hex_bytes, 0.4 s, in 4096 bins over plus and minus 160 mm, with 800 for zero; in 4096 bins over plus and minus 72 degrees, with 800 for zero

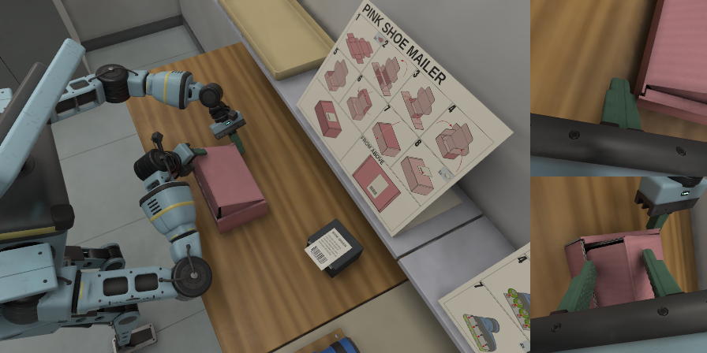R -217 959 694, 39 70 60, 66 -67 34, 56. L -87 1041 795, 43 76 -49, -85 16 -51, 0. Base. Camera 1905, 0 84 55, 100 0 0

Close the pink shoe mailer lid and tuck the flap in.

8037677F29D87FC8AF6CC800800800800800800FFF800800800
